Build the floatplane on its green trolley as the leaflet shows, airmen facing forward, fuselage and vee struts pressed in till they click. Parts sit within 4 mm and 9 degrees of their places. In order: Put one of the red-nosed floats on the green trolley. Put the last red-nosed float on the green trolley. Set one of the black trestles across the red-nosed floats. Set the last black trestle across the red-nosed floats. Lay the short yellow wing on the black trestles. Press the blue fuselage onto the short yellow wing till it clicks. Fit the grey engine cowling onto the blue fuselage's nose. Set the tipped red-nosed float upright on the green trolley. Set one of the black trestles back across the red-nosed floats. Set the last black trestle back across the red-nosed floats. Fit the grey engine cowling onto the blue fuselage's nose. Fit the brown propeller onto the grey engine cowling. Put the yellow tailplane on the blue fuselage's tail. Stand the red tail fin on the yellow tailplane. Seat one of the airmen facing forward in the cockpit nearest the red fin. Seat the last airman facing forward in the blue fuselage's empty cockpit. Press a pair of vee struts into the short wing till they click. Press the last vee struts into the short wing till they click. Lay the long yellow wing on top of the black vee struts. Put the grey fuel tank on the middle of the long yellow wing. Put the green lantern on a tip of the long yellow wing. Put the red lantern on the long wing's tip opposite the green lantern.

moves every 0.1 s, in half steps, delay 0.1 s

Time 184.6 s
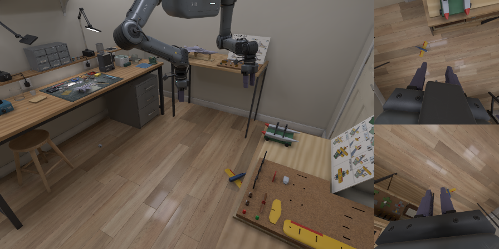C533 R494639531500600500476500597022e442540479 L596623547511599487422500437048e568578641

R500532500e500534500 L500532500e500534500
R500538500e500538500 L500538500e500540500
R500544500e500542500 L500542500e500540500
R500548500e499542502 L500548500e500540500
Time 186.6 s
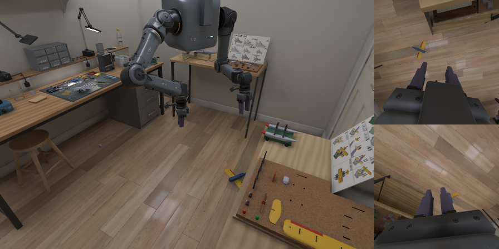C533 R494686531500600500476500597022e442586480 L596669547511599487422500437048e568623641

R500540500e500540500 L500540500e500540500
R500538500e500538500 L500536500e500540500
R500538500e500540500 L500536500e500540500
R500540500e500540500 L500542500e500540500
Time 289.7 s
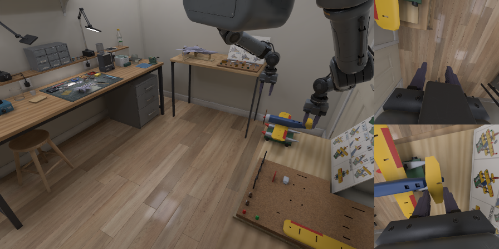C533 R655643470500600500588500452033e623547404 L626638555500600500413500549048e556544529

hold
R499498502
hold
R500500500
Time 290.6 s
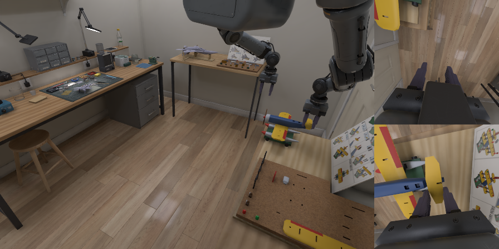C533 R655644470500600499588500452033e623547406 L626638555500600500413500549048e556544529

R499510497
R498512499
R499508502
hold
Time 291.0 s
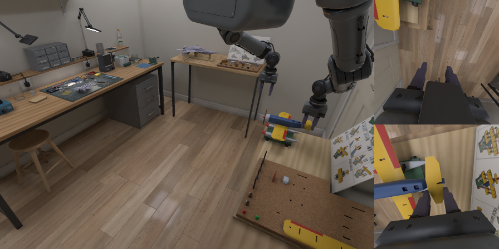C533 R654646470499600499588500452033e622547406 L626638555500600500413500549048e556544529

hold
hold
R500502500500500500510
hold
R500500500
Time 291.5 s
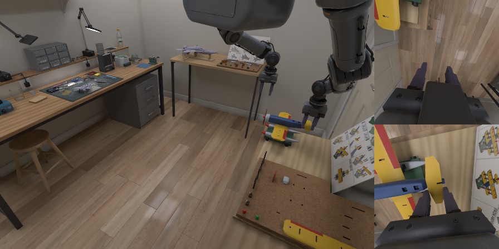C533 R654646470500600499588500452033e622547407 L626638555500600500413500549048e556544529

hold
hold
hold
hold
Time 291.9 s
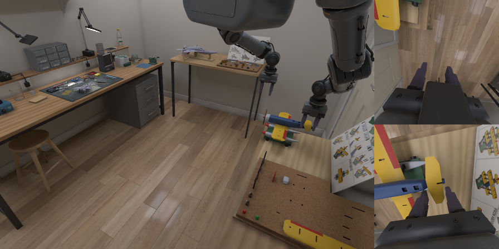C533 R654646470500600499588500452043e622547407 L626638555500600500413500549048e556544529

hold
hold
R496482498
R493466492
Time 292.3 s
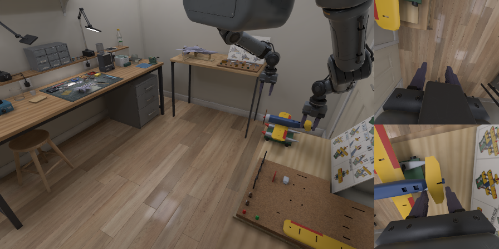C533 R654646470500600499588500452043e622547407 L626638555500600500413500549048e556544529

R476470472
R455480452500502500497
R437500434e464544417
R432514425e457542413
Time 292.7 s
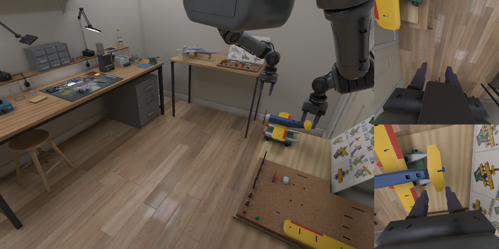C533 R647640463500600500587500451043e618554391 L626638555500600500413500549048e556544529

R429522424500500500497e457532411
R429522424e459524412
R429524424499500502497e460516415
R427524423499500502500e465510415
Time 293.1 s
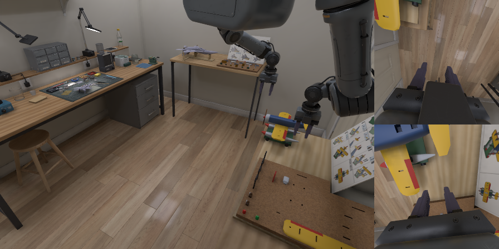C533 R631644446500600500587500451034e609560371 L626638555500600500413500549048e556543529

R428522425500502500497e467502414
R429522424e469494415
R429522424500500500497e474486418
R430522426e480480420
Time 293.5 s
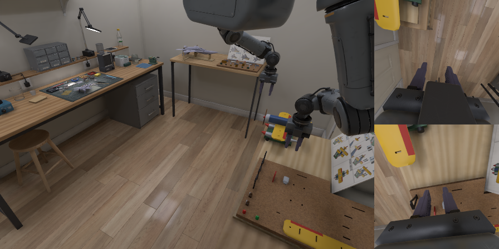C533 R617648431500600500587500450031e604560357 L626638555500600500413500549048e556543529

R430522426500502500497e484476425
R433522428e490474432
R447522442e494478450
R460520460e496484469
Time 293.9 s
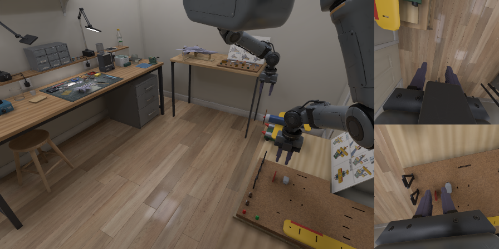C533 R602653414500600499586499450025e600555340 L626638555500600500413500549048e556543529

R478518478
R492514489
R499508497
hold
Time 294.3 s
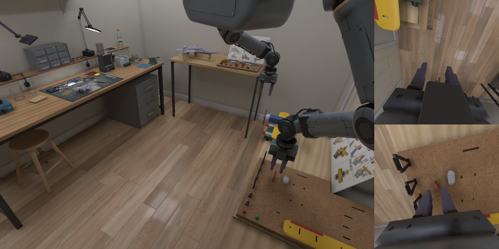C533 R596657408500600499586499450025e599552336 L626638555500600500413500549048e556543529

hold
hold
R501514503
R501528503
R500534500
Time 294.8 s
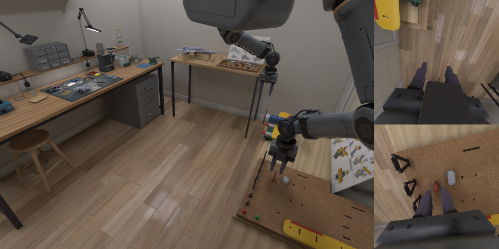C533 R596659408500600499586499450025e599553337 L626638555500600500413500549048e556543529

R501534498
R500528500
R499516502502500501500
R500508500
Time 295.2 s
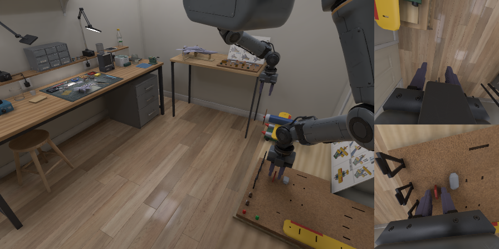C533 R596666408500600499586500450025e599555340 L626638555500600500413500549048e556543529

hold
hold
R500498500500500500475
hold
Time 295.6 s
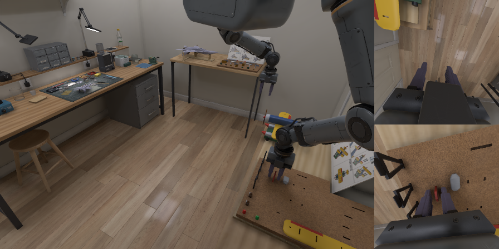C533 R596667409500600500586500450025e600555340 L626638555500600500413500549048e556543529

hold
hold
hold
hold
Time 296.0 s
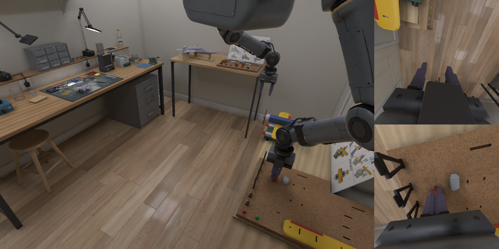C533 R596667408500600500586500450004e600555340 L626638555500600500413500549048e556543529

hold
hold
R500482500
R504460504500502500500
R519446521500512500500
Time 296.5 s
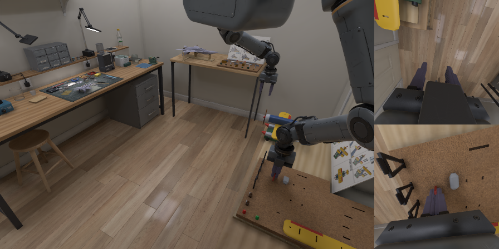C533 R596663409500600500586500449004e600554338 L626638555500600500413500549048e556543529

R535444538500524500500e483510507
R553452556500538500500
R566462569500546500500
R571468576499550502500
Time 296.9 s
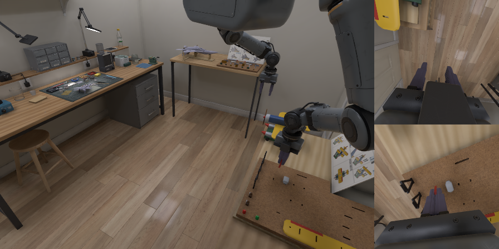C533 R605653418500600500573500432004e597556341 L626638554500600500413500549048e556544529

R573470577499552502500
R572470575498550499500e481530591
R572470575498550499500e486524594
R571470576500550500500e497516595
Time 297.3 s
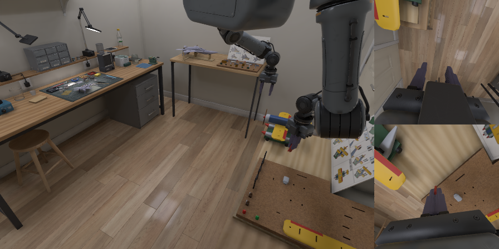C533 R622646435499600500541500409004e593564359 L626638555500600500413500549048e556543529

R573470577501550498500e509506592
R574470575499550497500e518496588
R572470575498550499500
R572468575500550500500
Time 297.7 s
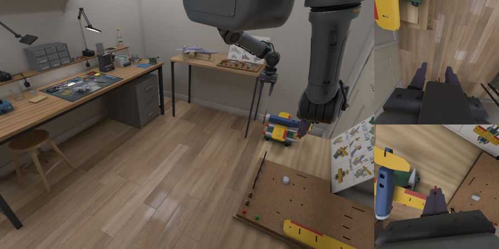C533 R640639454499600500498500400004e596565385 L626638555500600500413500549048e556543529

R574470575501550498500
R571474572501548498500
R564480568501546498500
R549496554500536500500
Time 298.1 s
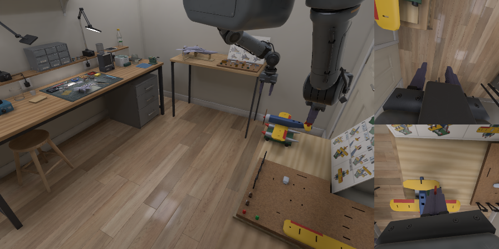C533 R655633470499600500462500408004e606558401 L626638555500600500413500549048e556543529

R534514535500524500500
R519520516501512498500
R507516504
R500510500
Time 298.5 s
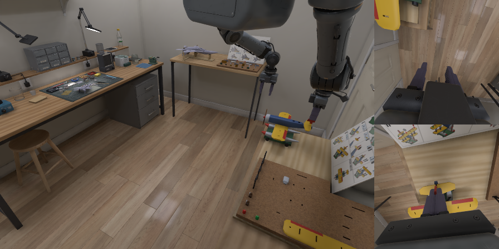C533 R660636475499600500451500413004e611553407 L626638555500600500413500549048e556543529

hold
hold
hold
R500504500
R500508500
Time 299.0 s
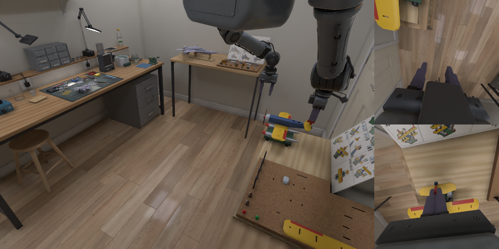C533 R660637475500600500452500413004e612553407 L626638555500600500413500549048e556543529

R500508500
R500508500
R500514500
R500518500
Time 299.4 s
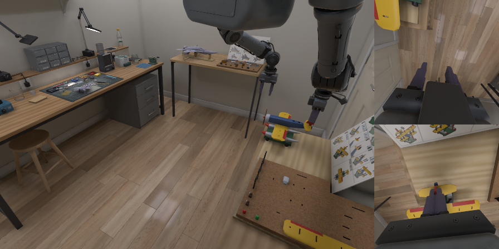C533 R660639475500600500452500413004e612553407 L626638555500600500413500549048e556543529

R500512500
R500504500
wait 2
R500500500500500500520
hold
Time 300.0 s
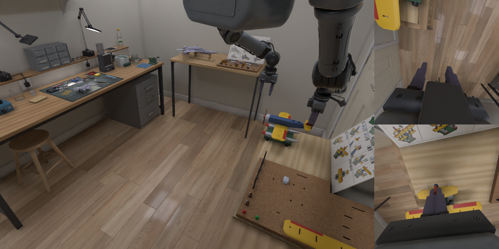C533 R660641475500600500452500412004e613552408 L626638555500600500413500549048e556543529

hold
hold
hold
hold
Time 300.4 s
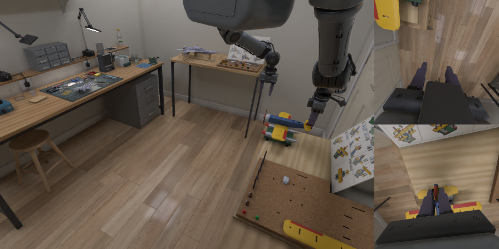C533 R660641475500600500452500412022e613552408 L626638555500600500413500549048e556543529

hold
hold
R500482500
R500460500
R496444494
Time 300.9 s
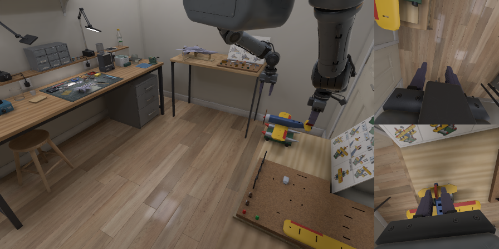C533 R660638475500600500452500412024e612552408 L626638555500600500413500549048e556543529

R488436483
R471448456
R454468432499502502503
R444484416
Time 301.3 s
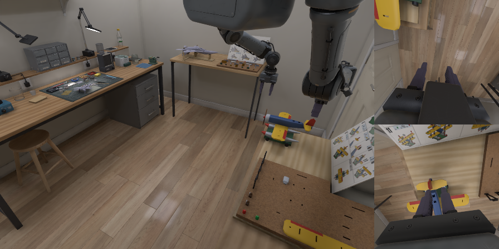C533 R654625466500600501451500413024e600561399 L626638555500600500413500549048e556543529

R440490411
R437492412
R436494414
R433494415
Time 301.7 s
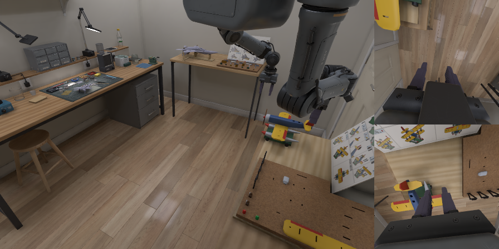C533 R641623447500600501451500413027e579567390 L626638555500600500413500549048e556543529

R432494417
R431494418e404496454
R431494420e407490453
R427492423e410484457
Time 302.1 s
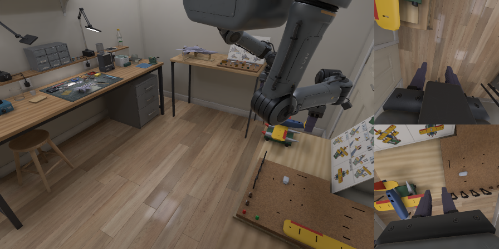C533 R627622431499600501451500413027e562567383 L626638555500600500413500549048e556543529

R426492425e413476456
R424492428e418470450
R422494432500502500500e424464442
R418494436
